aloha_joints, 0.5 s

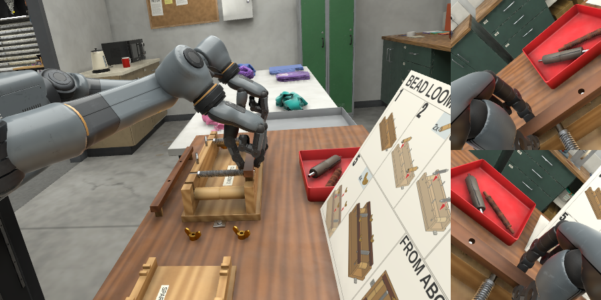R joints 78 51 -68 106 55 -80 73, 637 -57 106, 0 -1 -100, 100 -1 0, 5, tips 17 32 123, 25 61 125, 6 45 64, -14 42 57. L joints 49 61 -35 109 53 -82 47, 641 226 108, 0 0 -100, -100 2 0, 5, tips 17 -32 123, 25 -61 125, 6 -45 64, -14 -42 56. Torso joints 543. Camera 686 -702 370, -14 93 -34, 99 11 -10
[0.860, 1.057, -0.605, 1.904, 0.919, -1.437, 0.821, 0.05, 0.017, -0.032, 0.123, 0.025, -0.061, 0.125, 0.006, -0.045, 0.064, -0.014, -0.042, 0.056, 1.365, 0.895, -1.180, 1.851, 0.961, -1.401, 1.275, 0.05, 0.017, 0.032, 0.123, 0.025, 0.061, 0.125, 0.006, 0.045, 0.064, -0.014, 0.042, 0.057, 0.543]

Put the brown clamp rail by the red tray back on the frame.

[0.835, 1.064, -0.629, 1.908, 0.902, -1.399, 0.831, 0.05, 0.017, -0.031, 0.123, 0.025, -0.062, 0.125, 0.006, -0.045, 0.064, -0.013, -0.042, 0.056, 1.339, 0.888, -1.197, 1.850, 0.928, -1.379, 1.285, 0.05, 0.017, 0.030, 0.123, 0.025, 0.062, 0.125, 0.006, 0.045, 0.064, -0.013, 0.042, 0.057, 0.543]
